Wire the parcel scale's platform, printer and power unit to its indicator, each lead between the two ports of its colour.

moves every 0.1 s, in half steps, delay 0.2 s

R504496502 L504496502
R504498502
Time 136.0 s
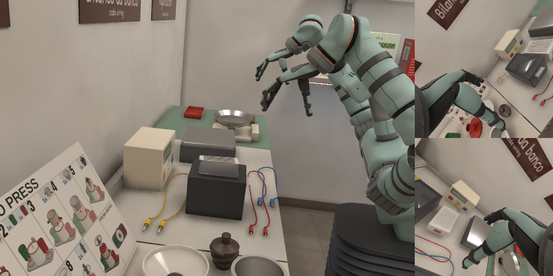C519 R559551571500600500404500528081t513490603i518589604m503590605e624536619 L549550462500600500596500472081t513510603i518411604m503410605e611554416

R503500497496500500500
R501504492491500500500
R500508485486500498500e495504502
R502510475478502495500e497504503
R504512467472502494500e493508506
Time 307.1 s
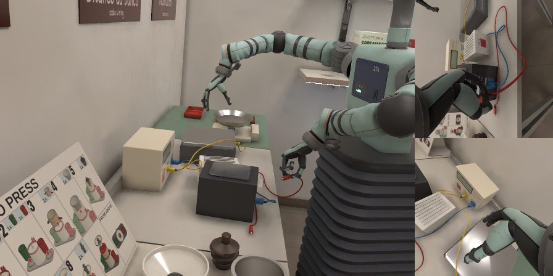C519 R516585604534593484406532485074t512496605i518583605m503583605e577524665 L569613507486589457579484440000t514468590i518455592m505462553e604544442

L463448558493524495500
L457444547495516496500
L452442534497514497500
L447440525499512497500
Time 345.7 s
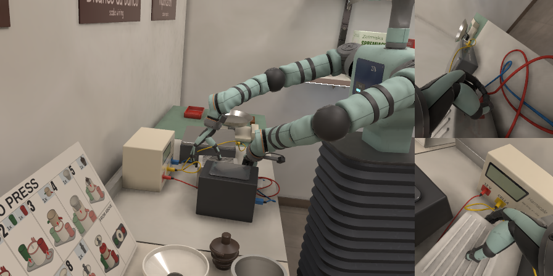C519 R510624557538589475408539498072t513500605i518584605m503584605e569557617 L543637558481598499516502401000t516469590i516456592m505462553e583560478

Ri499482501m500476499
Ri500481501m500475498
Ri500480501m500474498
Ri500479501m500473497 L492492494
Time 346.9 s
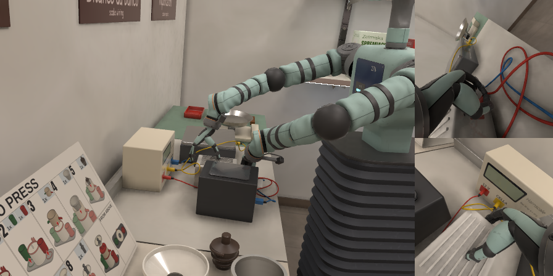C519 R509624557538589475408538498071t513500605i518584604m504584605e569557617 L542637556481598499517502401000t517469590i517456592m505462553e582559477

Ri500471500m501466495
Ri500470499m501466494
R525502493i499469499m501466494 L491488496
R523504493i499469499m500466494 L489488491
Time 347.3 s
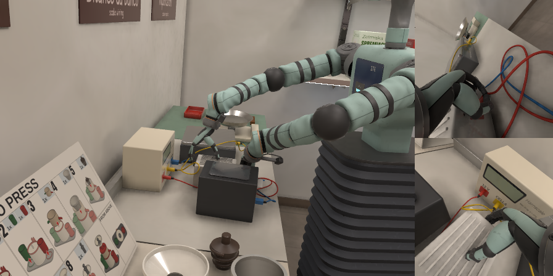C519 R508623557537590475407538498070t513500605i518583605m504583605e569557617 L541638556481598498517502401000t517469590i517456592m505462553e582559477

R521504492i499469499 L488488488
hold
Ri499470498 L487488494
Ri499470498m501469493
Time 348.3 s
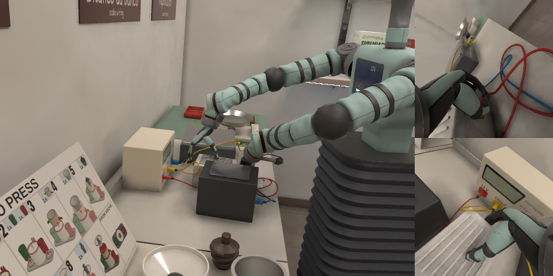C519 R507623558537590475407538498066t513500605i518579605m504579605e569557616 L541637554481598498517502401000t516469590i517456592m505462553e583558476

L482488492
R526504490 L479488493
Ri499468498
Rm500470494
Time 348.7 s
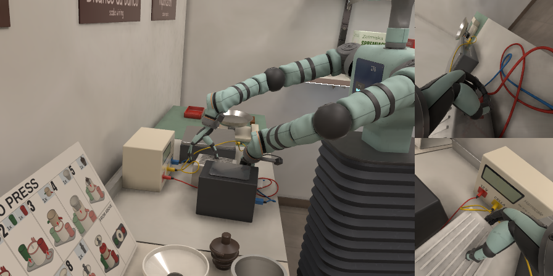C519 R507623558536590475407537499067t513500605i518580605m504579605e569557616 L540637553481598498516502401000t516469590i517456591m505462553e583558476

hold
Ri499467497
Ri500467497
hold
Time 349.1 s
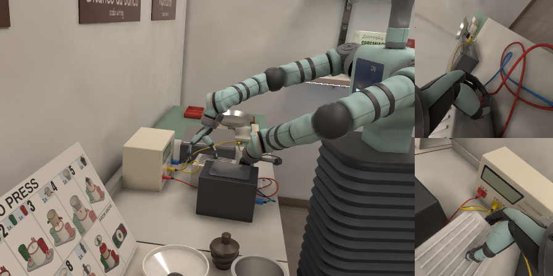C519 R507623558536590475407537499067t513500605i517580605m503579605e569557616 L540637553481598498516502401000t516470590i517457591m505462553e583558476

R523506488i500466497 L493490501t501485492i502512492
R503506488 L502494505t500487493i501511493
R496506489m501471494 L508496506t500488494i501510493
R508502492i500475496m501478494 L507496503i502509494
Ri500482497m501485495 Lt500489495i501509494
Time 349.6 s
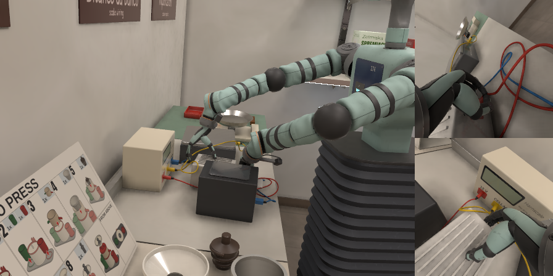C519 R505623557537589475408538498059t513500605i517573606m503572605e569556611 L540637553481598498517502401000t516470590i516457592m505462553e583558475

Ri500486498m501488496
Rt499502500i500489499m501490497 Li502508495
Rt499502500i500492499m501492497 L501494503
Rt499502500i500493499m501494498
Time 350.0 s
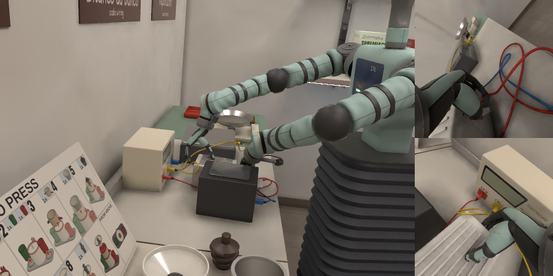C519 R504624557539589475408539498053t513499604i518565606m503565604e570556607 L541638554481598498517502401000t516470591i516457592m505462553e583559475

Ri500495499m501495498 Lt500490495
Ri500495500m500496499
Ri500496500m500495499
Rt499500500i500496500m500496500
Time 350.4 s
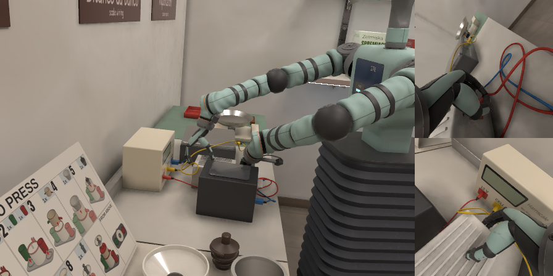C519 R504624557539589475408540498055t513501604i518569606m504568605e570556607 L541638554481598498517502401000t516470591i516456592m505462553e583559476

Rt500499500i500496500m500497500
Ri499497500m500497500
Ri499497500m500498500 L504496500500502500500
R510494498501504498500i499497500m500498500 L503496497497508501500
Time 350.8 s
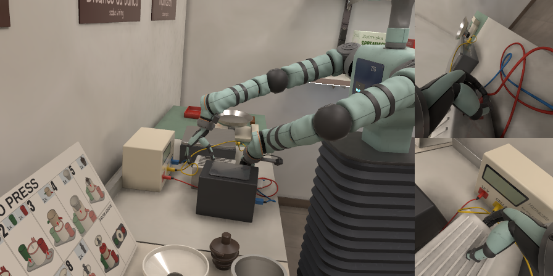C519 R504624556539589475408540498060t512501604i518574606m504573605e570556607 L541638554481598498517502401000t515470591i516456592m505462553e583559476

R507496499501508498500i500498500m500499500 L503496497497514503500t500491496i501507495
R507496499500510500500i500498500m500499499 L504494495496520505500i502508495
R507496499500510500500i500499500m500500499 L502494495496522505500t501490495
R507496499500510500500i500500501m500501500 L502496495496522505500t500490495
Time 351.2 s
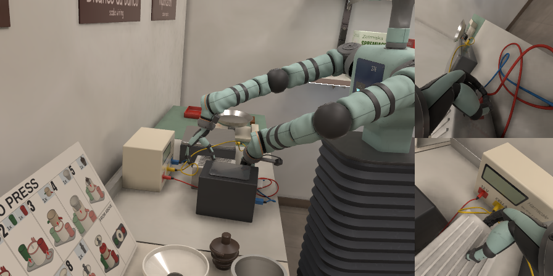C519 R505624556539588475409541500062t513500604i517575606m504575605e570556606 L541637553480598498513501401000t515470590i516456592m505462553e582558476

R506496501500510500500 L502496495495522507500
R506496501500510500500i501500500 L502496495496520505500
R504496500500510500500m500500501 L502496496497516503500
Ri500500499m499500500 L501494498497510503500
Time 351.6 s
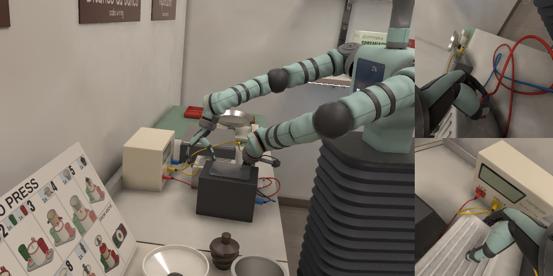C519 R505624556537588471409540508064t513500604i517576606m504577605e570557608 L541637552475597499494497400000t515470590i516456592m505462553e582558476

Ri500501500m499500500 Le496494505
Rm500500499 L502496501
Ri500501500
Ri500501500
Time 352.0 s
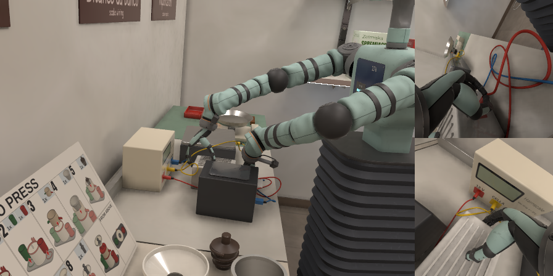C519 R505624555535589470409540512065t513500604i518577605m503578605e570557608 L541637551474596499486495401000t515470590i516456592m505462553e582558476

Lt500489495i502510494
R511496500m500500501 L496496498t501487493i503512492
R515496500 L493496497
R517496501 L487494499500498500500t501487493
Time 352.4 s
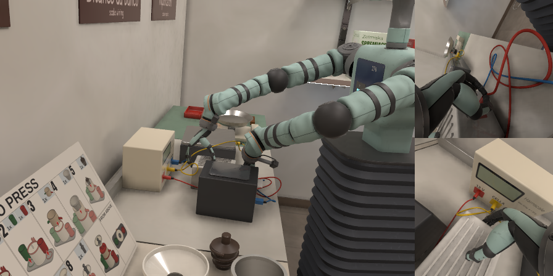C519 R505624555536588470409541512066t513500604i518578606m503578605e570557608 L541637551474596499486495401000t515469591i516456592m505462553e582557476

R518498499 L485494500
R516500498i499494500m500493500 L486496498
R512502499i499491501m500489501
Ri499488502m500486501
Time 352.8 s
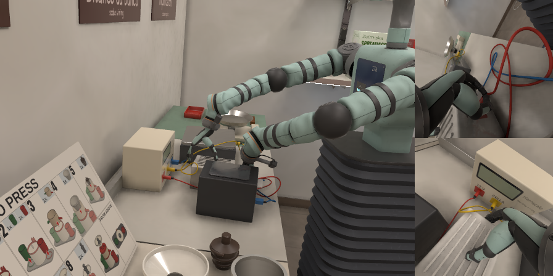C519 R507623555535589470409539512075t513500604i519586604m504588604e569557612 L540637551474597499487495401000t516469590i516456592m505462553e582558477

Ri498486502m499485501
Ri498485502m499483501
Ri498483502m499482501 L494492499t501485492i503513491
R515500496i499482502m500480501 L491492496t501484491i503514490
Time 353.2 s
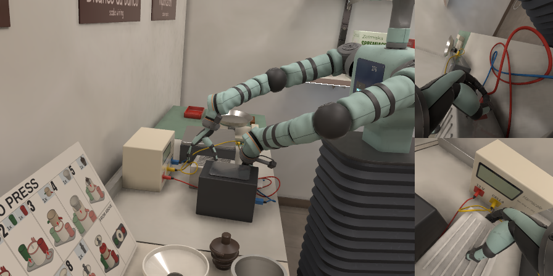C519 R507624556534589470409539512074t513500604i518586604m504587604e569557613 L539637551474597499487495401000t516469590i516456592m505462553e582558477

R519500495i499481502m500479500 L488490493
R522500494i499480502m500478500 L487490494
R523500493i499478502m500476500 L486490498
Ri499476502m500474499
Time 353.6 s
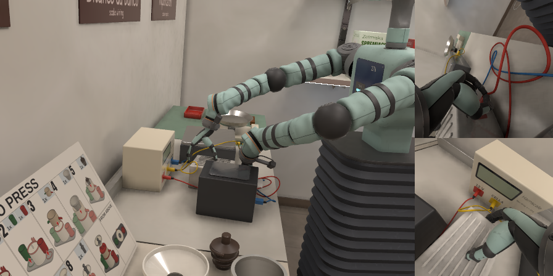C519 R507624556534589470409539513074t513500604i518586604m504587604e569557613 L539637550474597499487495401000t516469590i516456592m505462553e582558476

Ri499474502m500473499
Ri499472502m500471498 L489490500
Ri499471502m500469498
R522502490i499469501m500468497
R505500493i500468501m501467497 L500494504t500487493i502512492
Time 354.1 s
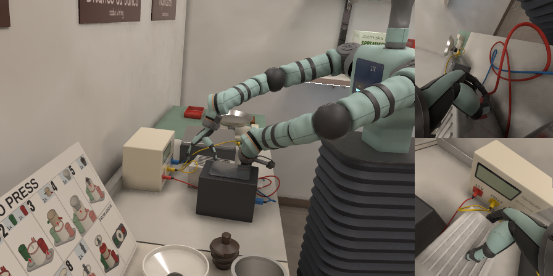C519 R506624556533590470409538513074t513500604i518587604m503587604e569557614 L538637549474597499487495401000t516469590i516456592m505462553e583558476

R493500497i500467500m501467496 L507496505t500488494i502511493
R499500497m501472495 L507494503i502510493
Lt500489495i502510494
R515494496i499485498 L501494503
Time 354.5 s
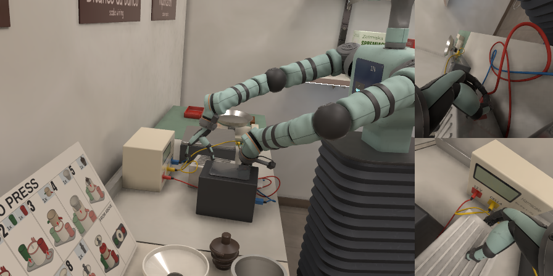C519 R504624557534589470409539513064t513500604i517577606m503576605e570556610 L538637550474597499487495401000t516469590i516456592m505462553e583558476

Ri499488498m501485496 Lt500490495i502509494
Ri500490499m501487497
Ri500492499m501488497
Ri500494500m500490498
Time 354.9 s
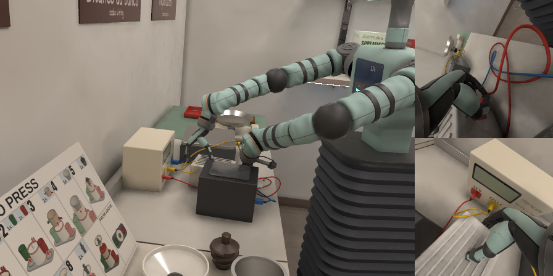C519 R503624557535589470409540512056t513499604i517568606m503568605e570556608 L539637550474597499487495401000t516469590i516456592m505462553e583558475

Ri499495500m500491498
Ri499496500m500493499
Ri500497500m501494499
Ri500497500m501494499
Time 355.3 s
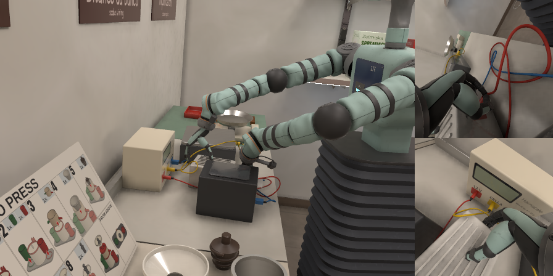C519 R503624557535589470409540512059t513500604i517572606m503571605e570556608 L539637550474597499487495401000t516469590i516456592m505462553e583558476

Ri500497500m501494499
R511494496498502499500i500497500m501495499 L503496499497502503500
R511496496498504499500i500498500 L503496499491506505500
R511496496500504500500m500495499 L502494496487508505500
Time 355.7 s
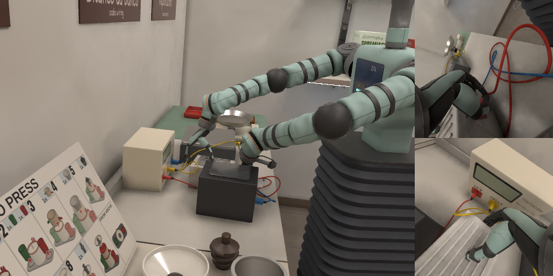C519 R504624556535589470409540512062t513500604i517575606m504575605e570556608 L539637550474597499487495401000t516469590i516456592m505462553e583558476

R511494496500504500500i500498500m500495499 L502494496487508505500
R511494496500506500500i500499500m500496500 L502494496488508508500
R509496495500506500500 L502494496488508508500
R509496495498504499500 L502494496489510506500
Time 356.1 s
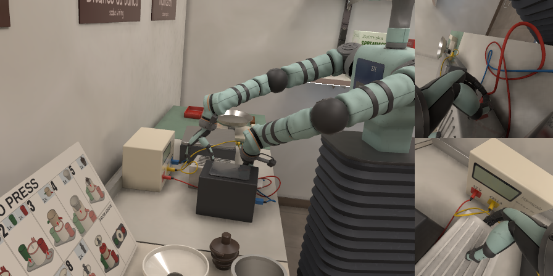C519 R504624556534589468410540516064t513500604i517577605m503577605e570557609 L539637549469595492481486403000t516469590i516456592m505462553e581555477

R509496495498504499500i501499501m500495500 L502494496489508506500
R508496497500504500500 L501494498491506505500
hold
Rm501495500
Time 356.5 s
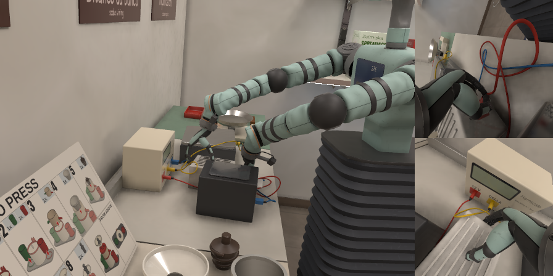C519 R504624555532589467410540519065t513500604i518577606m503578605e570557609 L539637548465592486476477406000t516469590i516455592m505462553e579553479

Ri500499500
Li502510494
R510496498m500495500 Lt501487493i503512492
R514496498i499499499 L497496501
R517498497
R517498497499500497500e497496503 L496494500
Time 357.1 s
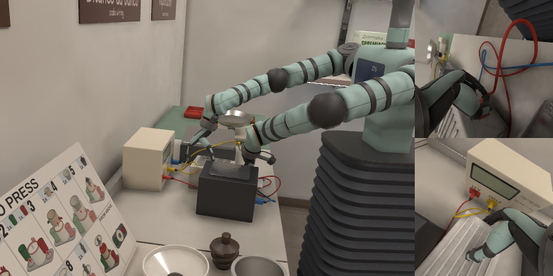C519 R504624555532589467410540520066t513500604i518578606m504579605e570557609 L539637548464592486475476406000t516469590i516456592m505462553e579553480

R517498497 L493494501
R517498497i499494501m499489501
Ri499492502m499486501 L493492501
R513500495i499490502m499484501
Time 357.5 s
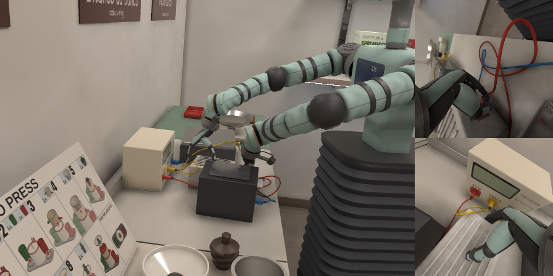C519 R506624555532589467410540520071t513500604i518583604m504584604e569556612 L539637548464592486475476406000t516469590i516456592m505462553e579553480

Ri499488502m499482500 L493494501
Ri499487502m499481500
Ri499486502m500480500
Ri499485502m500479500
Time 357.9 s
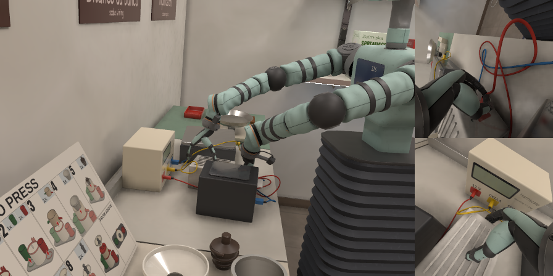C519 R506624555532589467410539520073t513500604i518585604m504586605e569556612 L538637548464592486475476406000t516469590i516456592m505462553e579553480

R511500496i500484502m500478500 L497494501
R501500498i500483502m500477499 L502494501t499489495i502511494
R494500499i500484501m500478498 L505496502i502510494e497494507
R499498497i500487500m500481498 L505496502t499490495e496496509
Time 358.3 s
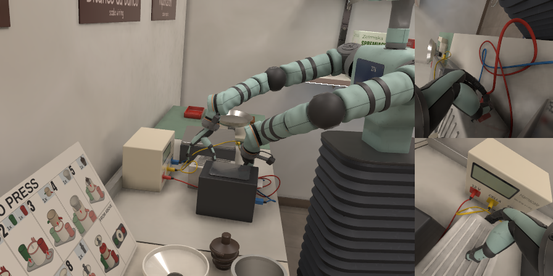C519 R505624555531589467410539520070t513500604i518582605m503583605e569556612 L538637548464592486475476406000t517469590i516456592m505462553e579553480

hold
Ri500495500m500489498
Ri500496500m500490499
Ri500498500m500491499 Li501509494
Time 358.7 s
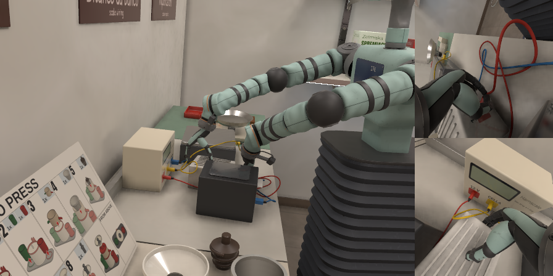C519 R503624556533589467411540520060t513500604i518572606m503573605e570556607 L539637549464592486476476406000t517469591i516456592m505462553e579552480

Ri500499500m501492499
Ri500500501m501493499 L503494497495506502500
R512494497i500501500m501494499 L503494493492512503500
R512494497500502500500i500501500m501495499 L503494493492516503500
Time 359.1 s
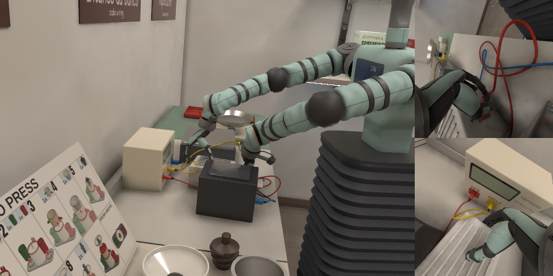C519 R503624556533588467411540520061t513500604i517573606m503573605e570556607 L539637549464592486476476406000t517469591i518456592m505462553e579552480

R511496496i500501499 L501496492490516502500
R509496495i500501500m500494500 L502496495493510501500
Ri500501500m500494500
Ri500501500m500495500
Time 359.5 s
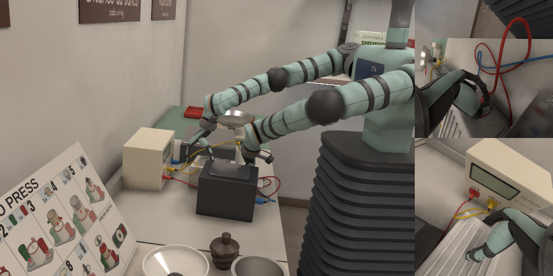C519 R504624555532589467411540521063t513500604i518576606m504576605e570556608 L539636547461591484466470411000t517469591i519456592m505462553e578551481

Ri500502500 Lt499491495
Rm500495500 Lt499489494i499510493
R512496499m500496500 L500496500t500487493i500512492
R514496498 L499496502
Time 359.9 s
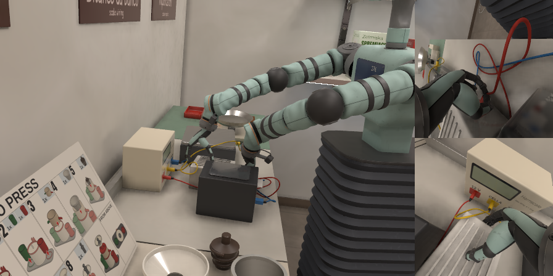C519 R504624555532589467411540521064t513500604i518577606m503577605e570556607 L539636547461590483465469412000t517469591i519456592m505462553e578551481

R516496498 L497498503
R516498498 L494498504
R514498498i500497500 L491496505
R517500497m500488500 L490494507
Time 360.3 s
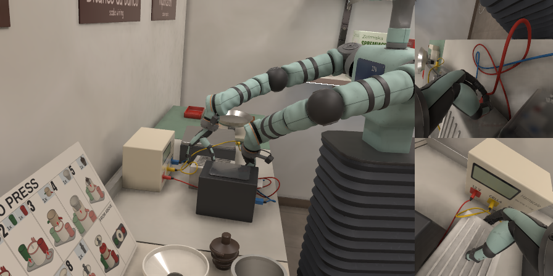C519 R505624555532589467411540521069t513500604i518581605m504582605e569556609 L539637547461590483465469412000t515469590i516456592m505462553e578551482

Ri500494501m500486500 L491494505
Ri499491501m500484500
R512500497i499490501m499482500
Ri499488501m499480500
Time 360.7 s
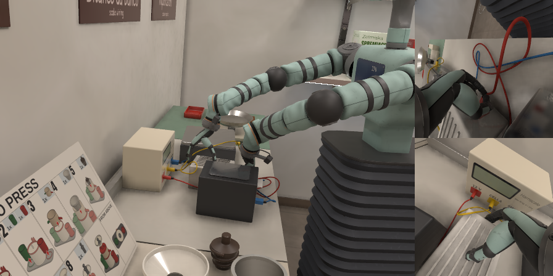C519 R506624555531589467410539521073t513500604i518585604m504586604e569556611 L538637547461591483465469412000t516469590i516456592m505462553e578551482

Ri499487502m499479500 Lt501486492i503513491
Ri499487502m499478500 L494494504
R518498495i499486502m499477500
Ri499485502m499476500 L494492504
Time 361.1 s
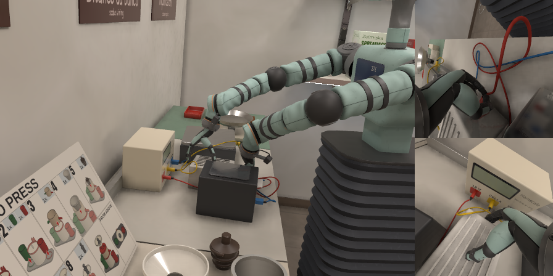C519 R505624555531589467410539521072t513500604i518584604m504586604e569556611 L538637547461591483465469412000t516469590i516456592m505462553e578551482

R520500494i499484502m499474499 L493492506
Ri499482502m499473499 L493492506
R523500493m499471498 L493492506
Ri498480501m499470498
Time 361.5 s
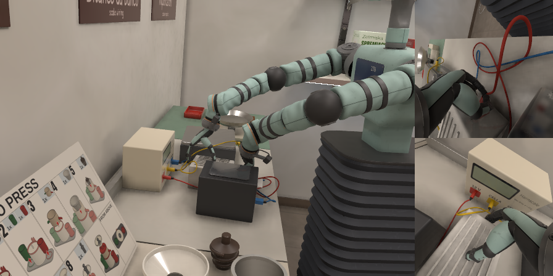C519 R505624555531589467410539521073t513500604i518584604m504586604e569556612 L538637548461591483465469412000t516469590i516456592m505462553e578551483

Ri498479501m500469497
Ri499478501m500467497
Ri499478501m500468496
Rm500468496
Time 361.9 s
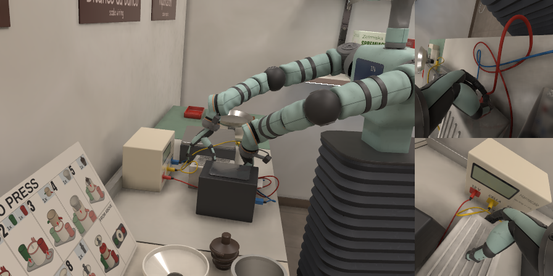C519 R506624555530589467410538521071t513500604i517583604m503584605e569555613 L537637548461591484465469412000t516469590i516456592m505462553e578551483

Ri499478500m500468495
Rm501468495
R516500489t500496500i500483502m501472496
R499498493 L499494502t499493496i501506495m500501503
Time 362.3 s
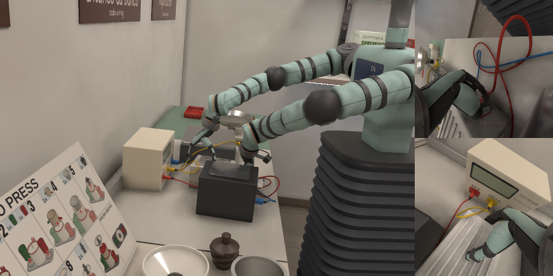C519 R506624555530589467410538522069t513500604i517580605m502582605e569556613 L538637548461591483465469412000t516469590i516456592m505462553e578551483

R491490496i501486502 L504494502t498502500i499495499m500502506
R498462499500500500500i501491501m501479497 Lt498508502i499489500m500501505
R509436509503500503500i501497500m501485497 L504492500t498509502i499489500m500500507
R524424526501496503500i500501500m501489498 L508484501t498510501i499491500
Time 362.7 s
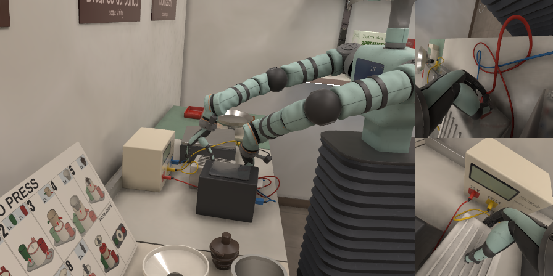C519 R503624555532589467411540521062t512496604i517571607m503571605e570555607 L538637549460590483465469412000t516469590i516454591m505463555e578551483

R538426543499494502500i500507499m501493498 L513474499t499504499i499497500m500500504
R547442562501490503500i500513499m500517502e497468601 L513458499t500500499
R550456575502488501500i500512498m500522502 L509444500
R551460577502488501500m500519501 L504430500i500501500
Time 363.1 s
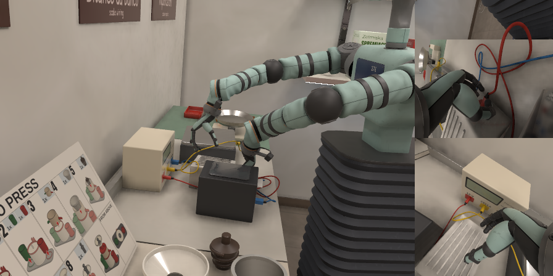C519 R507610560530590468409537519056t513496604i518570607m504559603e567549624 L539634548460590483465469412013t514478591i514443591m505463562e578549482

R551462577502488501500i500504499 L502418501
R554460576502486501500 L504410502
R556460575502486501500m500502500 L504410502e500440491
R556460577502488501500 L503418499
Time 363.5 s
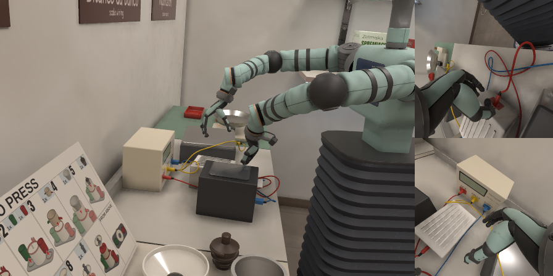C519 R517602577530591472407534512073t513496604i518582605m504581605e570543647 L540619548460590483465468412011t515477591i514444591m505463562e577539478

R554460576502488501500 L503430499
R551462573502488501500 L502444501
R550464570503488499500 L501460498
R544466563503488499500 L501478498
